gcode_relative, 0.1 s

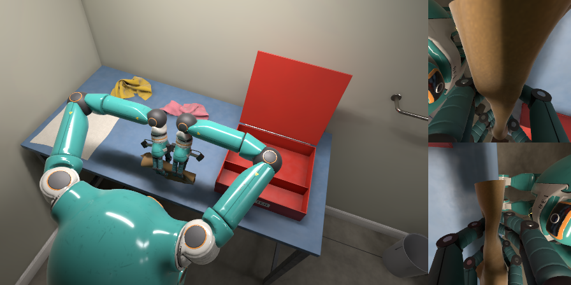R 323 -50 142, -34 -1 -94, -94 -1 34, 4, tips 0 -24 144, 12 -3 145, -12 -2 146. L 326 19 115, -34 -22 -91, 94 -8 -34, 0, tips 0 9 143, 12 -2 145, -12 -5 146. Base. Camera -148 -299 1053, 59 16 -79, 35 -94 7

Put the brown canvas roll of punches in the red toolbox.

T1 G91 G1 X0.0 Y0.0 Z0.0 A0.0 B0.0 C0.0 S0.0
T2 G91 G1 X0.0 Y0.0 Z0.0 A0.0 B0.0 C0.0 S0.1
M100 (base) 0.0 -5.2 0.0
